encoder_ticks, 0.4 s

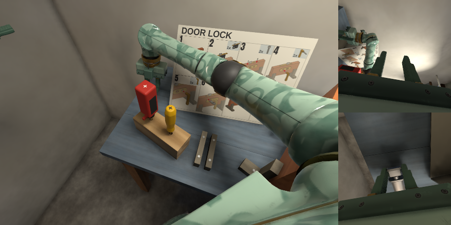R joints 76 18 -54 55 100 -119 -69, 629 -193 32, -6 7 -100, -68 -73 -1, 31. L joints 66 33 -25 90 131 -65 -117, 616 116 369, 30 -95 1, 0 1 100, 38. Torso joints 249. Base. Camera 171 -34 495, 53 -28 -80, -46 -89 0
2909,2255,1431,2669,3190,689,1259,31,2796,2426,1758,3072,3535,1310,718,38,249,0,0,2048

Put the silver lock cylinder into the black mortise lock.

2935,2381,1369,2982,3375,602,1775,21,2796,2426,1758,3073,3534,1311,718,38,249,0,0,2048
